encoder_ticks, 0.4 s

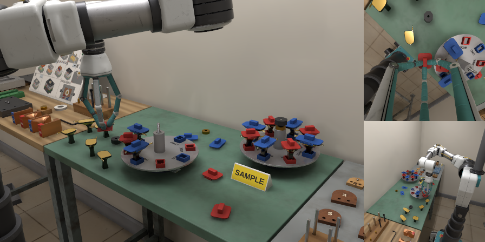R joints 102 34 -98 128 -87 83 -21, 328 -42 129, 2 0 -100, 41 -91 1, 9, tips 0 -9 199, 11 7 199, -8 5 199. Torso joints 325. Base. Camera -133 -880 496, 62 69 -36, 73 -68 -3
3213,2433,931,3499,1057,2994,1811,9,0,-9,199,11,7,199,-8,5,199,325,0,0,2048

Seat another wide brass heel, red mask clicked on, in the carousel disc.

3165,2368,893,3475,985,2953,1815,0,0,0,196,-1,-3,194,0,0,195,327,0,0,2048
